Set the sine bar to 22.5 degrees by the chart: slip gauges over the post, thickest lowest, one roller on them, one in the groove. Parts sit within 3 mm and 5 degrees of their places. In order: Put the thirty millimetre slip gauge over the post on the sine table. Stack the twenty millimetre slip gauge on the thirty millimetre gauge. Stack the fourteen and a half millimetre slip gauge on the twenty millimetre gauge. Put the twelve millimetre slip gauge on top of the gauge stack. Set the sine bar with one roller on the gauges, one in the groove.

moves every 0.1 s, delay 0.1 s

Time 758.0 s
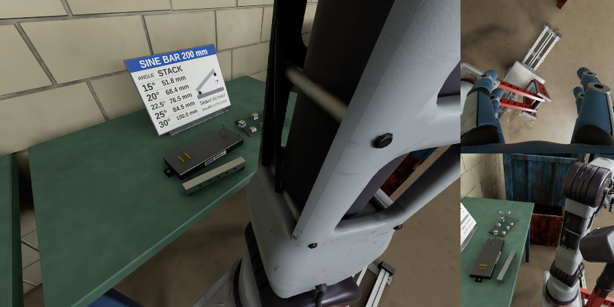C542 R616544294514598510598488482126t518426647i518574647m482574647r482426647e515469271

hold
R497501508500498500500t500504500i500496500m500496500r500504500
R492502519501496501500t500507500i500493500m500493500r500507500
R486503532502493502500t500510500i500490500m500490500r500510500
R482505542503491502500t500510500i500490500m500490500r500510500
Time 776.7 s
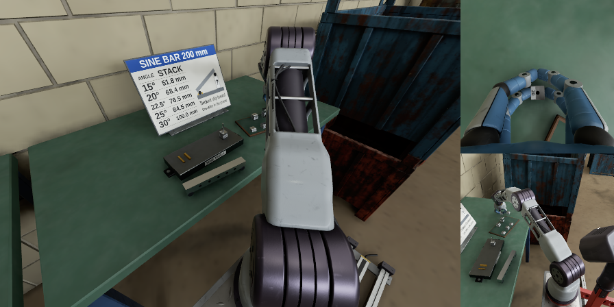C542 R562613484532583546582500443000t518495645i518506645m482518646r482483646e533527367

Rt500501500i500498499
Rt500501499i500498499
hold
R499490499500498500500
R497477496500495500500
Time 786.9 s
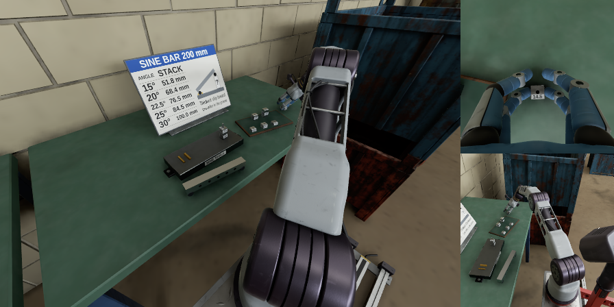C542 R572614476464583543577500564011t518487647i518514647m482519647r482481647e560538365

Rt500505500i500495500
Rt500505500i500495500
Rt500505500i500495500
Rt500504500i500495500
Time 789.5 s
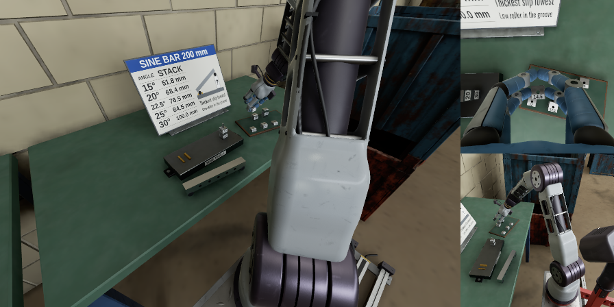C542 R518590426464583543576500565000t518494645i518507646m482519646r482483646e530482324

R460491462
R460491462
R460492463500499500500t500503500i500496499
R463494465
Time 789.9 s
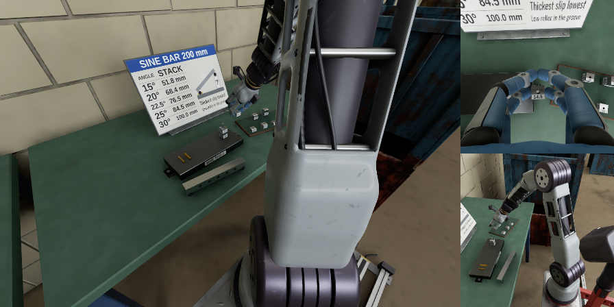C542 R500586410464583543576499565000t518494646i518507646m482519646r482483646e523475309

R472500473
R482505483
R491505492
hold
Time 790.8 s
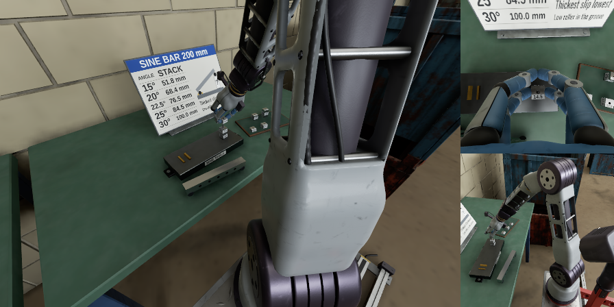C542 R491588401464583543575499566000t518495646i518507646m482519646r482483646e520473304

R500505499
R500506500
R500506500
R500505500i500496498
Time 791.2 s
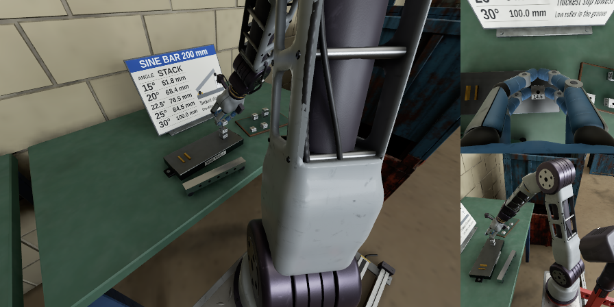C542 R491590401463583542575500566000t518495646i518508646m482519646r482483646e520474306

R500505500
R500506500
R500506500
R500505500
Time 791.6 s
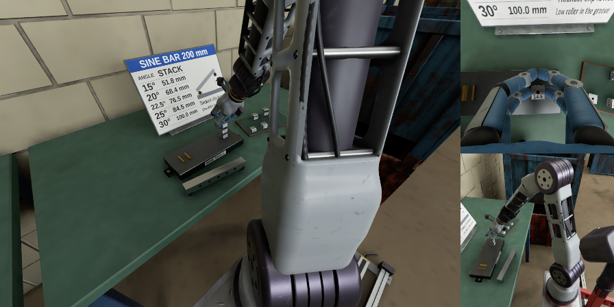C542 R491593401463583543575500566000t518494646i518507646m482519646r482483646e520474307

R500505500
R500504500
hold
hold
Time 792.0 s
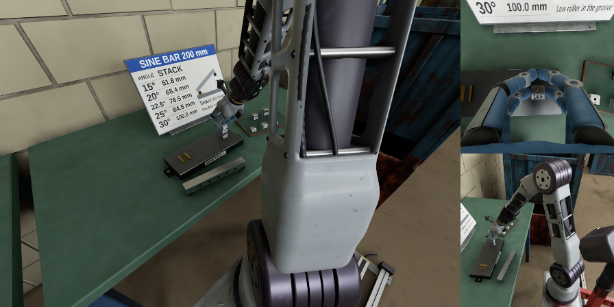C542 R491594401463583543575500566000t518494646i518507646m482519646r482483646e520475308

hold
Rt500500499i500499499m500496499r500503499
R500499500t500492500i500506500m500500499r500499499
Rt500484500i500514500m500504500r500494500
Rt500482501i500517501m500506500r500493500
Rr500494501
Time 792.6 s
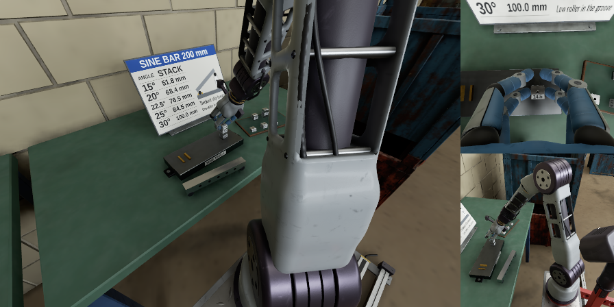C542 R491594401463583543575500566021t518481646i518518646m482522646r482478646e520475308

hold
hold
hold
R502488501499501500500
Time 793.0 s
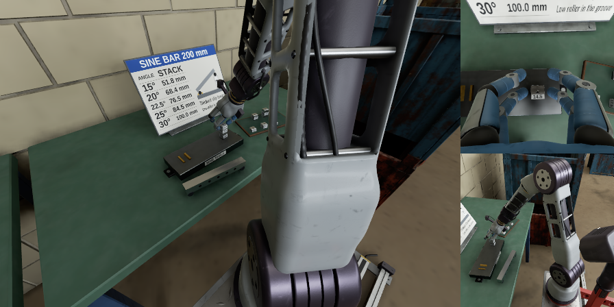C542 R491594401463583543575500566034t518475647i518525647m482525646r482475647e520475308

R506478504498502499500
R517480511498505498500
R529491520497508498500
R536504524496508498500
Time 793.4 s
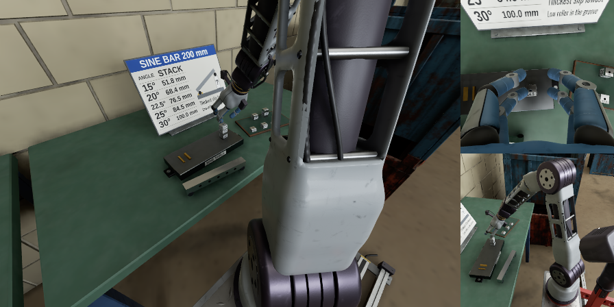C542 R498587406468585542580500560034t518475647i518525647m482525646r482475647e521474306

R538516526496508498500t500503500i500498500m500499500r500502500
R538522526497508497500t500503499i500497499m500497499r500504499
R537522526497508497500t500509497i500487497m500488497r500513496
R534523524497507498500t500501500i500499500m500498500r500501500
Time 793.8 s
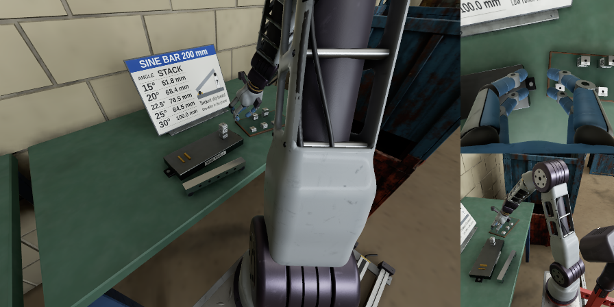C542 R515595416476588540586501551026t518479646i518521646m482522646r482479646e526479319

R531524521498507498500
R521523514499505498500
R511519508499503498500m500502501
R504511503t500499500
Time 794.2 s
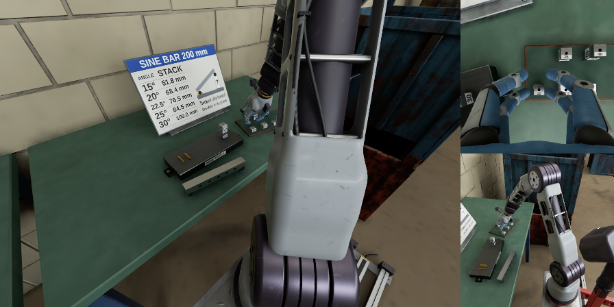C542 R524604423481590539590500544028t518478647i518522646m482522646r482478647e529485329

hold
hold
R500500500
R500501500
R500508499
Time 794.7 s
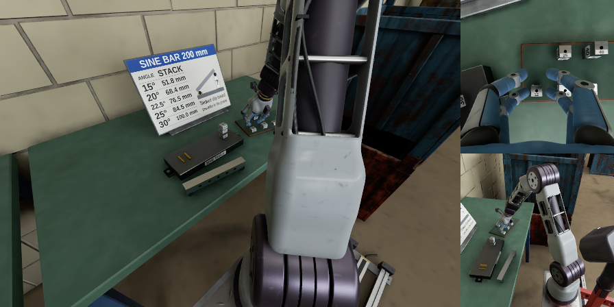C542 R525605423481590539590500544029t518477647i518522646m482522647r482478647e529485329

R500514498
R500516499
R500513499
R500507500
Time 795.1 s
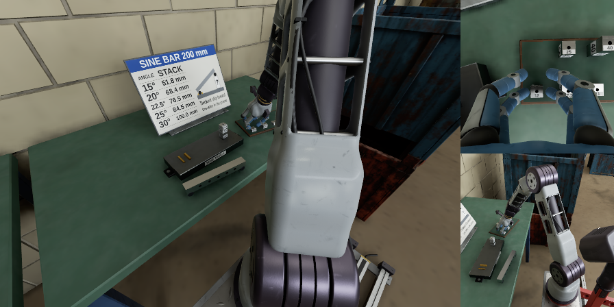C542 R525611423481590539590500544029t518477647i518522646m482522647r482478647e529487332

R500502500500501500500
R500500500
hold
Rt500502500i500499500m500498500r500502500
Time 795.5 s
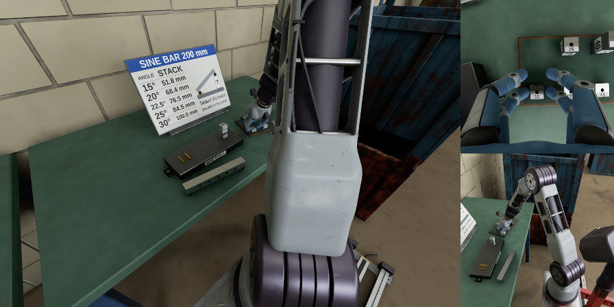C542 R525612422481590539590500543029t518477647i518522646m482522647r482478647e529487333

R500501500t500505500i500495500m500495500r500505500
Rt500505500m500495500
Rt500505500i500495500m500495500r500505500
Rt500505500i500495500m500499500r500502500
Rt500505500i500495500r500501500
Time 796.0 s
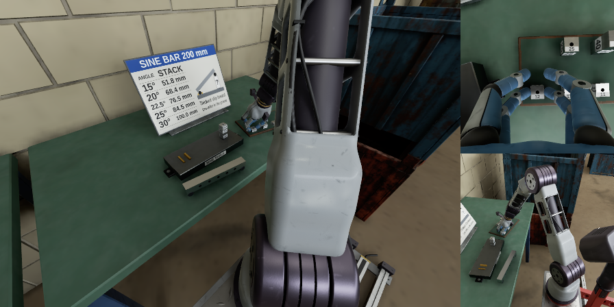C542 R525612422481590539590500543018t518483647i518517646m482519647r482481647e529487333

Rt500505500i500495500
Rt500505500i500495500
Rt500505500i500495500
Rt500505500i500495500
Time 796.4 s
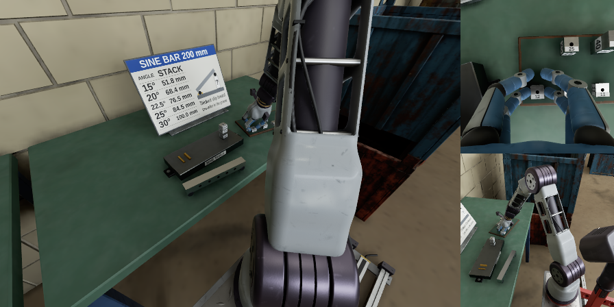C542 R525612422481590539590500543006t518490647i518512647m482519647r482481647e529487333

Rt500505500i500495500
Rt500504500i500495500
Rt500502498i500496498m500494498r500506498
Rt500510494i500485492m500482493r500518493
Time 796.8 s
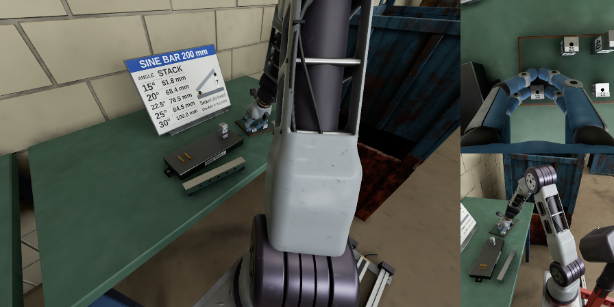C542 R525612422481590539590500543000t518494646i518507647m482518647r482481647e529487333

Rt500505497i500493496m500490497r500510497
Rt500502499i500497498m500495498r500506498
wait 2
R499488500500499500500t500502499i500497499
R497474499500498500500
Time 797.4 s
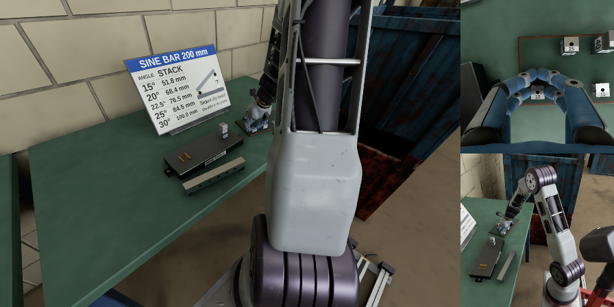C542 R524611422481590539590500544000t518494646i518507646m482518646r482482646e529487332

R491462495500496500500
R484459489500494500500
R475462483500493500500
R466470479500492500500
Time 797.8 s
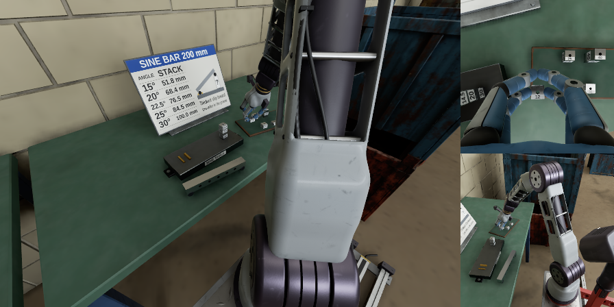C542 R518594418478590538586499550000t518494646i518507646m482519646r482482646e526480320

R461479476500492500500
R459485474500492501500
R459490474499492501500
R461494475499492500500
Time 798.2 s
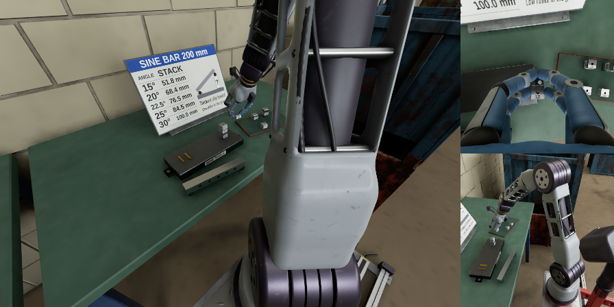C542 R500587407474590535580500560000t518494646i518507646m482519646r482482646e521475309

R470500481500493500500
R481505489500495501500
R492505495
hold
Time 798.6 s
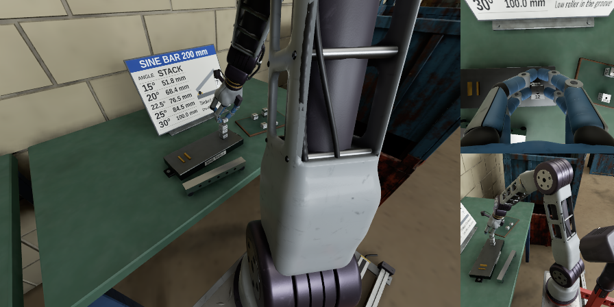C542 R491588402471590533575500566000t518494646i518507646m482519646r482482646e518474307

R500500500500500500500
hold
hold
R499501499500499500500
R498503499500498500500
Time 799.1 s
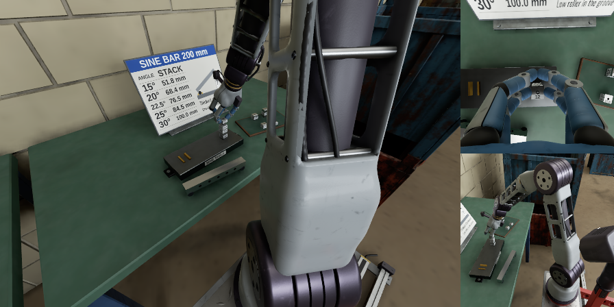C542 R491588402471590533575500566000t518494646i518507646m482519646r482482646e518474307

R499504499500498500500
R500505499
R500505500
R500505500
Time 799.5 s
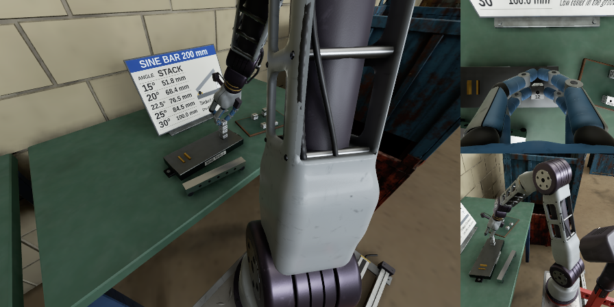C542 R491590401470590532574500568000t518494646i518507646m482519646r482482646e518475308

R500504500
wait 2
Rm500494499
Rt500501500i500498499m500495499r500505499
R500500500t500493500i500505500m500499499r500500499
R500499500t500485501i500514501m500504500r500495500
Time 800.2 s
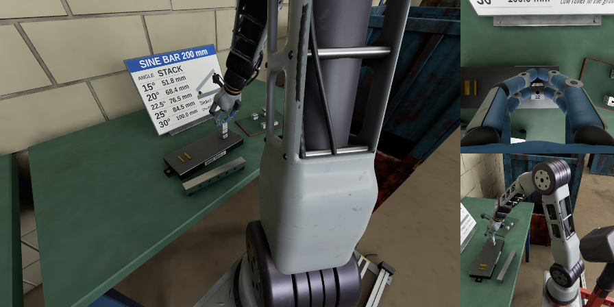C542 R491591401470590532574500568000t518494646i518507646m482518646r482482646e518475309

Rt500482501i500517501m500506500r500493500
Rm500507500r500493500
Rt500494500m500504500r500496500
hold
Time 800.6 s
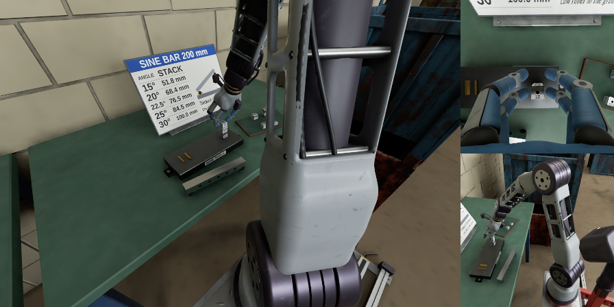C542 R491591401470590532574500568031t518476647i518523647m482524646r482475646e518475308

hold
hold
R500492498500496500500t500498500i500502500m500502500r500498500
R500484494500492500500
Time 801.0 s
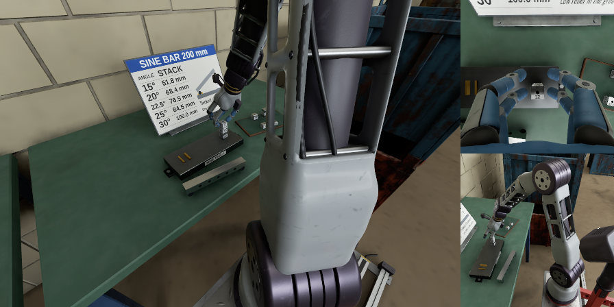C542 R491590401470590532572500569034t518475647i518525647m482525646r482474646e518474308

R500486488500487500500
R500496483500483499500
R500502479500482499500
R499505476500481500500
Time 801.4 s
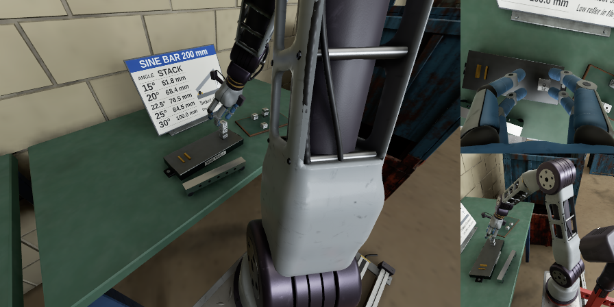C542 R490587394464590524555499584037t518473647i518527647m482527646r482473646e520473304

R499507475499481500500
R499507475499481500500
R499507476500481500500
R500507476500481499500
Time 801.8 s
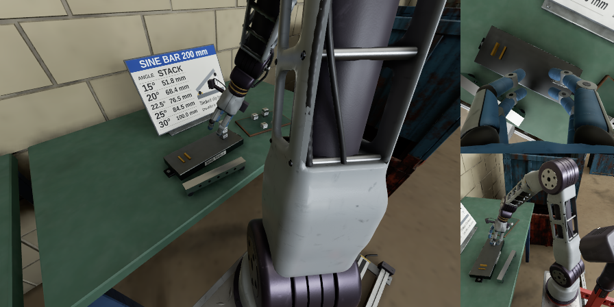C542 R490589383458590513529499596037t518473647i518527647m482527646r482473646e521473302

R500507476499480499500
R499507476499480500500
R499507476500481500500
R499507475500481500500
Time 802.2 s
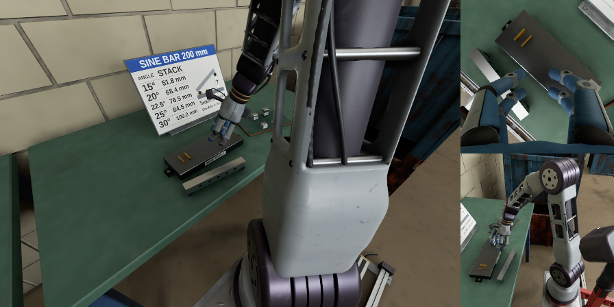C542 R489593372457590501501499600037t518473647i518527647m482527646r482473646e521472302

R499507476500481499500
R499507476499481499500
R499507476499481500500
R499507476499481500500
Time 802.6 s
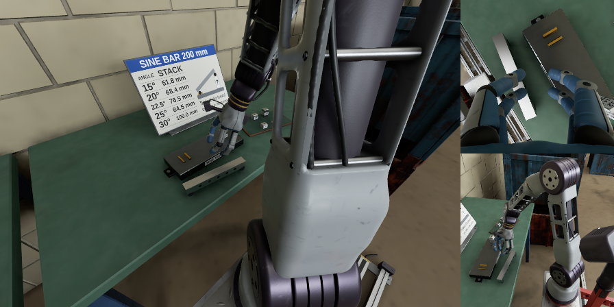C542 R489595361459590489472500596037t518473647i518527647m482527646r482473646e520472301

R499507477500481499500
R499506478500482499500
R500505483500486500500
R500504488500491500500
